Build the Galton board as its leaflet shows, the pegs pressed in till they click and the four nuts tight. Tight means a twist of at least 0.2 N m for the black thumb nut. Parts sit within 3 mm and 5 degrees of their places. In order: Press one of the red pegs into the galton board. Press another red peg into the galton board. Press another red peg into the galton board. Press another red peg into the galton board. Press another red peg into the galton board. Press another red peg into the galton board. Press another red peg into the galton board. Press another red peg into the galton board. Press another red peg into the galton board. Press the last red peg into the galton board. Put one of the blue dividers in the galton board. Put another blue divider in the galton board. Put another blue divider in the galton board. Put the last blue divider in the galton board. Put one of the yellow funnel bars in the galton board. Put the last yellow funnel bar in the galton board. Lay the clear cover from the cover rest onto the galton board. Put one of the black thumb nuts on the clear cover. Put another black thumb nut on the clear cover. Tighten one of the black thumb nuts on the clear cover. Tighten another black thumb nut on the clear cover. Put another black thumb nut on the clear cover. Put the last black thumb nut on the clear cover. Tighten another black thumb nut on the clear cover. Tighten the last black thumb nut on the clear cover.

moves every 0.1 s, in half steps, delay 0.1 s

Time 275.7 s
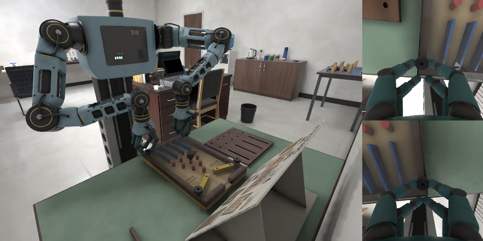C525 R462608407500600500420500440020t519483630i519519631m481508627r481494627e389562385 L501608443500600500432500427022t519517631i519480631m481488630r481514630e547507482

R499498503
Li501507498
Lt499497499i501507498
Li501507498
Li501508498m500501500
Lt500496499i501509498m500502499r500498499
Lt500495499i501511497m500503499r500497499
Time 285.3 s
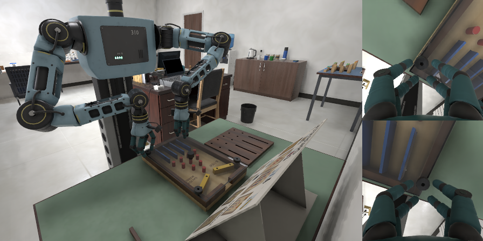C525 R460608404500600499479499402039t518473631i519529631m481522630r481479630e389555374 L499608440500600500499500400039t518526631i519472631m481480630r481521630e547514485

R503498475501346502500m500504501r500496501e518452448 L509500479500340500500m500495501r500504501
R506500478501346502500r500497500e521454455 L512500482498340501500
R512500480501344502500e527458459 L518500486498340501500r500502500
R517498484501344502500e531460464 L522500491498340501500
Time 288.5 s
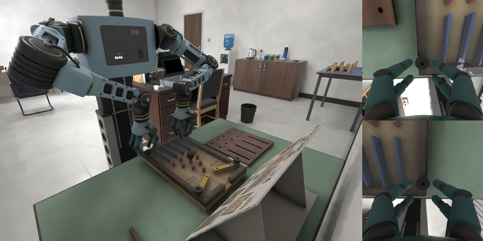C525 R461608406500600500428500431037t518474631i519527631m481526631r481473631e419516355 L501608444500600500423500436036t518526631i519474631m481474631r481527631e537539509

R499498503500506500500t500510497i500484495m500484495r500515496 L500498500500506500500t500490498i500516496m500515496r500485496
R501500502500514500500t500505500i500495500m500495500r500504500 L501500502500514500500t500495500i500505500m500505500r500495500
R506500504500552500500t500503501i500497501m500497501r500503501 L507500506500554500500i500500501m500504500r500496500
R512500508500596500500t500501501i500504501m500500502r500501502 L512500508500598500500t500502501i500497501m500501502r500499502
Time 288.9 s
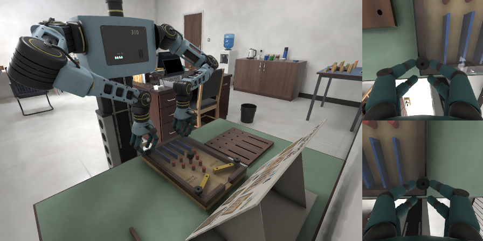C525 R462608407500600500422500438024t518481631i519521631m481517630r481481630e419516355 L501608444500600500418500443025t518520631i519479631m481482630r481518630e537538509

R518500508500632500500t500497500 L518500508500634500500t500495498i500510497m500507498r500493498
R522500506499648498500t500502499i500495499m500497499r500503499 L522498506500652500500t500485494i500525490m500521491r500479491e522464496
R523500499499652498500t500512496i500480493m500484493r500515494 L523498499500658500500t500478490i500534483m500530483r500470483e522466491
R522500496499654498500t500520492i500469486m500473486r500526487e488538507 L522498496500660500500t500481492i500530485m500522488r500478488e522466485
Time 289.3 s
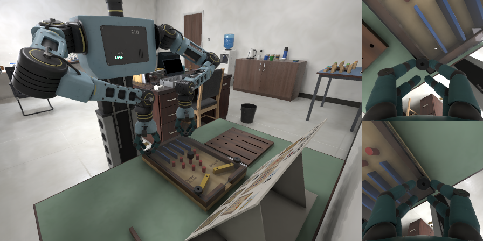C525 R465608408500600500400500507022t518482630i519520631m481514630r481485630e417523357 L505609444500600500401500516019t519517630i519482630m481495626r481506626e540534509

R520500490499654498500t500520491i500466483m500471484r500528485 L520498490500660500500t500483493i500527487m500514493r500486493e519470482
R518498486499656498500t500518492i500468484m500482490r500517490 L517498484500660500500t500485495i500525489m500511495r500489495
R514498481499656498500t501516494i500472487m500487493r500513493 L514496481500660500500t500486495i500523490m500510496r500490496
R509498479499656498500t501514495i500474489m500489495r500511495 L510496477500660500500t500487496i500522491m500509496r500491496
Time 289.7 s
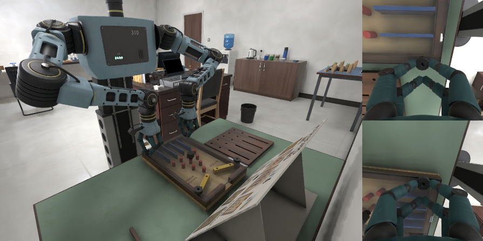C525 R468608406500600500440500580019t518484629i519519630m481504626r481494626e414529358 L508609442500600500449500586019t519517630i519482630m481495627r481506627e543529506

R505498479499654498500t500513495i500476490m500491495r500510495 L504498477500660500500t500487496i500520492m500507497r500492497
R501498476499654498500t500513495i500478491m500492496r500508496 L499498475500660500500t500489496i500519493m500506497r500494497e512480459
R495500476499656498500t500512496i500480492m500493497r500507497 L492498475500660500500i500517494m500505498r500495498e510480455
R491500478499656498500t500511497i500481493m500495498r500506498 L489498477499660498500t500490497i500515495m500503499r500497499e509480453
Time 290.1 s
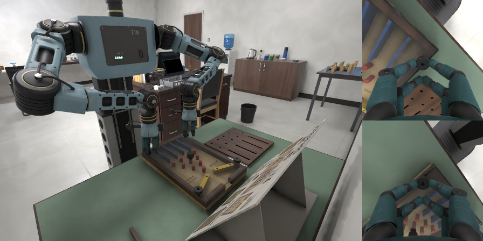C525 R469608402500600499520501598019t519483630i519519631m481505626r481493627e409534359 L508609439500600500533501594020t519518630i519482631m481494627r481506627e544527501

R486500480499656498500i500482493r500505498 L484498481499660498500t500491497i500514495m500502499r500498499e508480456
R483500483499654498500t500510497i500483494m500496498r500504498 L481498484499660498500t500492497i500513495m500501499r500499499
R478500487499656498500t500510497i500485495m500497499r500503499e459526510 L478498487502660499500t500492498i500512496
R476500493501656497500t500509497i500487495m500498499r500502499 L476498493502660499500m500501500r500499500
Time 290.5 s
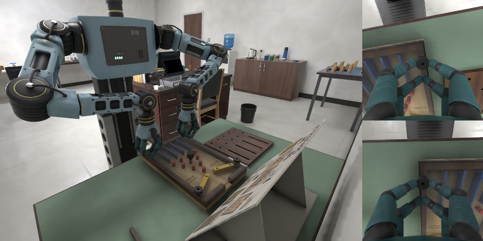C525 R466608399500600499587501550020t519483631i519519631m481505627r481493627e402539361 L506609436500600499594500535020t519518630i519482631m481493627r481507627e546524494

R475500497501656497500t500508497i500487496m500499500r500501500 L473498498502660499500
R475500501502654499500i500488496m500501500r500501500 L474498504500660500500
R475500508500654500500t500507498i500489497r500499500 L476498510500660500500t500493498i500511496m500500499r500500499
R477500511500656500500 L477498513500660500500t500494498i500510496m500499500r500501500e505466470
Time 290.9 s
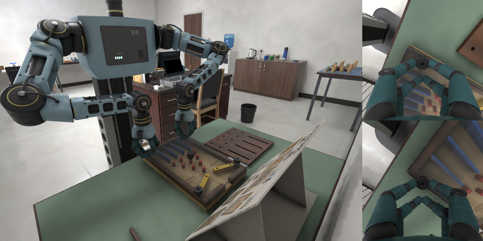C525 R463608399500600500595500468020t518482631i519519631m481507627r481492628e395544364 L502608436500600500587500450020t519518631i519481631m481493628r481507628e546520489

R481500516499656498500 L481498518499660498500t499495498i500509497m500498500r500502500
R484500519499656498500e475538534 L485498521499660498500m500498501r500502501
R487500522499656498500e481540540 L490498523502660499500i500511496m500499500r500501500
R493500524500656500500e485542545 L494498524502660499500t500494498i501513496m500502500r500498500
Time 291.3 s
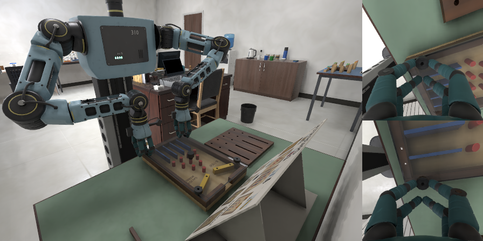C525 R460608401500600500538500408020t518482631i519519631m481507627r481491628e391550369 L500609439500600499518499402021t518517631i519481631m481491628r481509628e547515485

R500500526500656500500e488544552 L501498523502660499500t500493498i501514495m500503499r500496499
R503500525500656500500e493546559 L504498522500652500500t500492498i501515495m500504499
R509500522499654498500e497546564 L507498517500612500500t500493498
R510500520499648498500i501489496e501544566 L504498509500566500500t500494498i501513495m500501499r500500499
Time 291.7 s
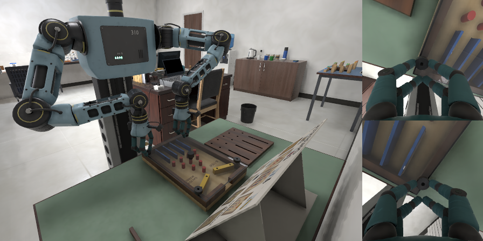C525 R460608405500600500456500410020t518483631i519519631m481507627r481491628e389557378 L500609443500600499441499419020t519517631i519480631m481493628r481507628e547508482

R510500513497608499500 Lt500495498i501512496m500499500r500501500
R506500509498562501500t500506498m500501501 Lt500496499i501510497m500498501r500502501
Ri501490497 Lm500498501r500502501
R499500503500508500500
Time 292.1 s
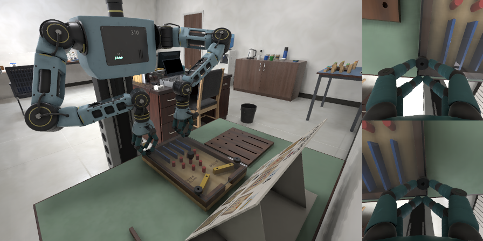C525 R462608407500600500420499440020t518483631i519519631m481507628r481491628e389561384 L501609443500600500431499427021t519517631i519480631m481492628r481509628e547507482

hold
hold
R498498501500496500500t500504499i501492498 L498498501499496498500t500497499i500507498
R496498500500486500500t500501500i500497499 L497498499499486498500t500499500i500502499
R491498495500448500500t500499500i500501500m500501500r500499500 L493498494500446500500t500501500i500499500m500499500r500501500
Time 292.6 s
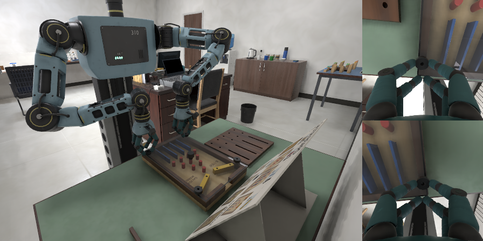C525 R462608407500600500420499440021t518483631i519520632m481508628r481491628e389561384 L501608443500600500432500427021t519518631i519480631m481491628r481509628e547508482

R489500487500404500500t500497500i500503500m500503500r500497500 L490498487500402500500t500503500i500497500m500497500r500503500
R486500482500372500500t500495500i500505500m500506501r500494501e502458439 L490498480500366500500t500505500i500495500m500494500r500506500
R489500478500356500500t500490500i500509499m500515502r500487502e504452434 L493500477500348500500t500510500i500490500m500486502r500514502
R493500477500350500500t500492500i500506499m500515502r500486502 L499500477498342501500t500507500m500486502r500514502
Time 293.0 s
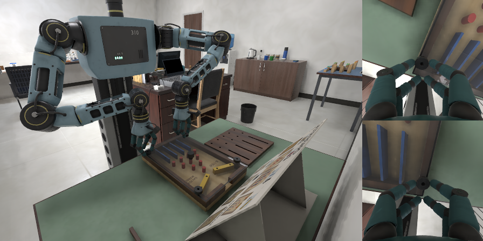C525 R460608405500600499459499409028t518479631i519523632m481511629r481488628e389556376 L500608441500600500477500403029t519521631i519476631m481488629r481513629e547513484

R497500475501348502500t500496500i500503499m500513502r500488502 L505500479498340501500i500497500m500488502r500511502
R501498476501348502500m500508501 L510498481498342501500i500501500r500507501
R506498478501348502500i500499500r500496501 L514498481500342500500m500496501
R512498480501348502500 L518500486500340500500e495526521
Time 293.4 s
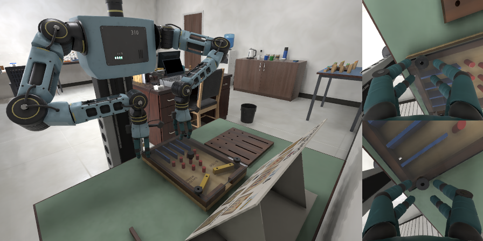C525 R460608401500600499539499408039t518473631i519528631m481525631r481475630e391549368 L500608437500600500560500420040t519527631i519471631m481475631r481525631e546519488

R517498484501346502500 L522500489500340500500
R519498488501346502500e536458466 L524500495497340499500m500499500
R520500492500348500500e539460469 L524500501497340499500
R523498497500348500500 L523500508498342501500
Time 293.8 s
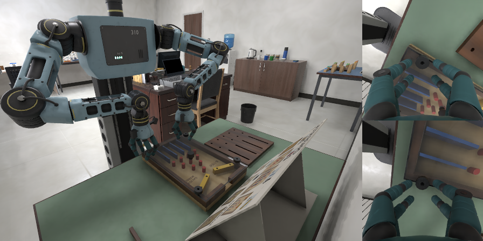C525 R463608399500600499595500468038t518473631i519527631m481526631r481474631e396543363 L504608435500600500600500494039t519527631i519472632m481473631r481527631e546523492

R522498502500348500500 L522500513500342500500
R520498507501348502500 L517498517500342500500
R520500512501348502500 L514500520500340500500e494516539
R517500517501346502500 L510500524498340501500e494512539
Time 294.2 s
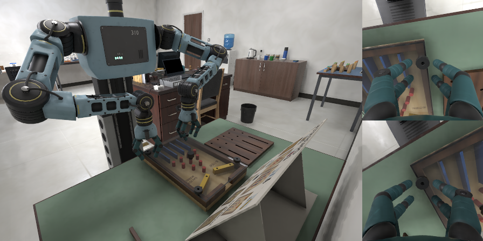C525 R466608399500600500588500548038t518473631i519527631m481526631r481474631e403538360 L507608437500600500569500573039t519527631i519472632m481473631r481527631e545526498

R514498520500346500500 L506500526498340501500
R509498522500346500500 L502500527500340500500
R503498523498348501500 L495498526500340500500
R499500524498348501500e538466493 L490498523499340498500
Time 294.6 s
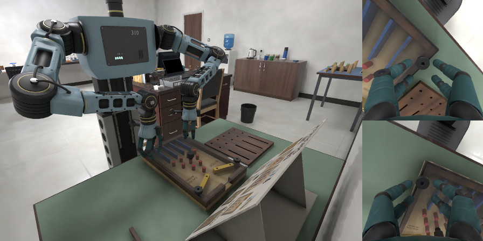C525 R469608402500600500522500598038t518473631i519527631m481526631r481474631e409534359 L509608441500600500488500599039t519527631i519472632m481473631r481527631e543529505

R494500524498348501500e536464492 L485500521499342498500
R490500523501348502500e534462493 L480500519500342500500
R487498520501354502500 L476500516498340501500
R486498514501394502500 L475500508498340501500e485524512
